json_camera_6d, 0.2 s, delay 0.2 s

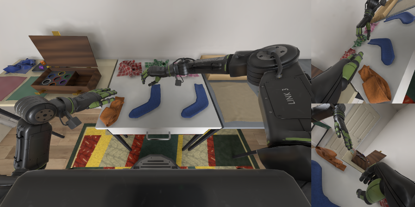R -50 -119 606, -53 44 72, -84 -37 -39, 21, tips 15 29 124, 21 65 125, 4 65 125, -12 65 122, -27 67 109. L -251 29 495, 6 46 89, -48 79 -37, 27, tips 55 -104 74, 27 -143 97, 4 -149 107, -17 -145 98, -40 -123 85. Base. Head 0 55. Camera 1292, 0 -57 -82
{"right": {"position": [-0.050, -0.119, 0.606], "rotation": [-0.097, 0.817, -0.569, -0.843, -0.370, -0.389], "gripper": 0.021, "thumb": [0.015, 0.029, 0.124], "index": [0.021, 0.065, 0.125], "middle": [0.004, 0.065, 0.125], "ring": [-0.012, 0.065, 0.122], "little": [-0.027, 0.067, 0.109]}, "left": {"position": [-0.251, 0.029, 0.495], "rotation": [0.872, 0.406, -0.272, -0.485, 0.792, -0.372], "gripper": 0.027, "thumb": [0.055, -0.104, 0.074], "index": [0.027, -0.143, 0.097], "middle": [0.004, -0.149, 0.107], "ring": [-0.017, -0.145, 0.098], "little": [-0.040, -0.123, 0.085]}, "base": [0.000, 0.000, 0.000], "head": [-0.002, 0.961]}

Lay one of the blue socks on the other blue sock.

{"right": {"position": [-0.050, -0.119, 0.606], "rotation": [-0.096, 0.817, -0.568, -0.844, -0.370, -0.389], "gripper": 0.021, "thumb": [0.015, 0.028, 0.124], "index": [0.021, 0.065, 0.125], "middle": [0.004, 0.065, 0.125], "ring": [-0.012, 0.066, 0.122], "little": [-0.027, 0.067, 0.109]}, "left": {"position": [-0.251, 0.029, 0.495], "rotation": [0.872, 0.407, -0.272, -0.485, 0.792, -0.371], "gripper": 0.042, "thumb": [0.076, -0.071, 0.095], "index": [0.024, -0.130, 0.111], "middle": [0.004, -0.140, 0.112], "ring": [-0.016, -0.138, 0.104], "little": [-0.039, -0.121, 0.087]}, "base": [0.000, 0.000, 0.000], "head": [-0.004, 0.961]}
